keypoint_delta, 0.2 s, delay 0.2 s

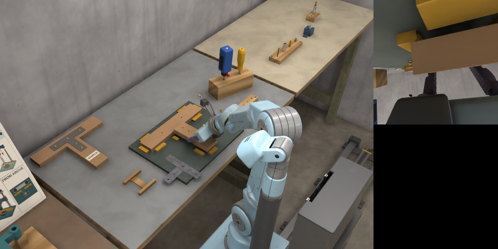R 62 1074 1178, -56 70 45, -63 0 -78, 57. Base. Camera 1107, 1 66 75, 100 -1 0

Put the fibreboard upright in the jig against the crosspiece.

R496507499497499494509501509
